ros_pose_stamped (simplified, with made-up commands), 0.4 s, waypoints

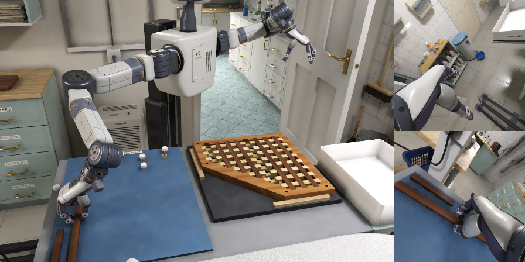R 229 -784 24, 0 0 -100, -67 -74 0, 13, tips 15 33 124, 24 61 125, 6 61 125, -10 40 63, -21 39 56. L 451 299 279, 0 0 -100, -96 -30 0, 96, tips 15 12 123, 21 -106 124, 4 -106 125, -13 -107 122, -28 -104 102. Base. Camera 921 -1163 700, -51 72 -48, 81 58 1
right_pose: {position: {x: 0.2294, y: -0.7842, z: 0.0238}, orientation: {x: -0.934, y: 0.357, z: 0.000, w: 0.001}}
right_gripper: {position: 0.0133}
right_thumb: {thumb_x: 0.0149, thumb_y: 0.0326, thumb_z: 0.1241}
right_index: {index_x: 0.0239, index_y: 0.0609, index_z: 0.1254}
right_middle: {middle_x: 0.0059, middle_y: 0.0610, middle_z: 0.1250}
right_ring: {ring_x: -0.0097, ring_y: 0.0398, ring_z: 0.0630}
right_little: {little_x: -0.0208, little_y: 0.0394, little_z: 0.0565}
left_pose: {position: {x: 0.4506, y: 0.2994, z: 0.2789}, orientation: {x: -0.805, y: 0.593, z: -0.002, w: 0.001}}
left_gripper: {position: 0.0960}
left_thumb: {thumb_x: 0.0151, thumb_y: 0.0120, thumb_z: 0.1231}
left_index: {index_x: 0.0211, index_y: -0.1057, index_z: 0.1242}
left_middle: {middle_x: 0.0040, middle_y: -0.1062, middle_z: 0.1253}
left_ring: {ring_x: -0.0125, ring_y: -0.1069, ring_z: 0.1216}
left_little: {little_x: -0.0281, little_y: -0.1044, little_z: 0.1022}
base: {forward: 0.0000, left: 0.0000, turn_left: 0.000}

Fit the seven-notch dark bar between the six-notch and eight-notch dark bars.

right_pose: {position: {x: 0.2341, y: -0.7757, z: 0.0744}, orientation: {x: -0.936, y: 0.352, z: -0.001, w: -0.001}}
right_gripper: {position: 0.0006}
right_thumb: {thumb_x: 0.0169, thumb_y: 0.0508, thumb_z: 0.1181}
right_index: {index_x: 0.0226, index_y: 0.0506, index_z: 0.1224}
right_middle: {middle_x: 0.0059, middle_y: 0.0510, middle_z: 0.1210}
right_ring: {ring_x: -0.0097, ring_y: 0.0398, ring_z: 0.0590}
right_little: {little_x: -0.0211, little_y: 0.0405, little_z: 0.0532}
left_pose: {position: {x: 0.4510, y: 0.2994, z: 0.2787}, orientation: {x: -0.805, y: 0.593, z: -0.002, w: 0.001}}
base: {forward: 0.0001, left: 0.0000, turn_left: 0.000}
